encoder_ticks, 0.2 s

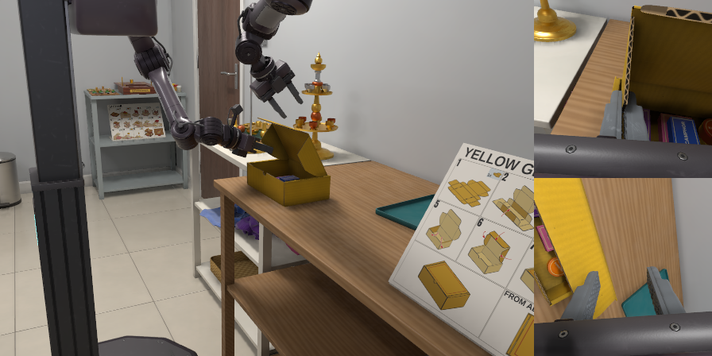R joints 72 38 -98 115 -54 -57 65, 499 -75 264, 65 6 -76, 76 -13 64, 50. L joints 29 17 -103 70 69 -44 54, 505 69 111, 93 8 -35, 9 -100 3, 2. Torso joints 926. Base. Camera -169 -1249 456, 44 85 -28, 89 -45 2
2866,2483,937,3353,1439,1395,2786,50,2374,2247,872,2843,2834,1544,2660,2,926,0,0,2048

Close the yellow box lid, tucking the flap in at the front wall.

2864,2381,968,3293,1286,1405,2828,50,2373,2243,870,2838,2842,1545,2657,0,925,0,0,2048
